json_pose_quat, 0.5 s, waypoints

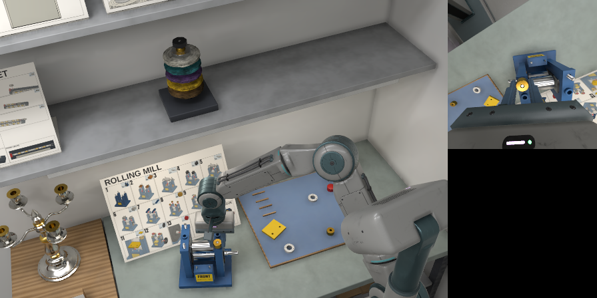R 457 345 183, 0 0 -100, 38 93 0, 25. Base. Camera -442 552 1417, 71 -20 -68, -33 -94 -6
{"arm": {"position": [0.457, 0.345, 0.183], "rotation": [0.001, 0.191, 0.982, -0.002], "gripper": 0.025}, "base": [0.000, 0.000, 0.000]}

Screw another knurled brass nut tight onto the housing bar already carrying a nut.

{"arm": {"position": [0.458, 0.346, 0.181], "rotation": [0.002, 0.687, 0.727, -0.003], "gripper": 0.000}}
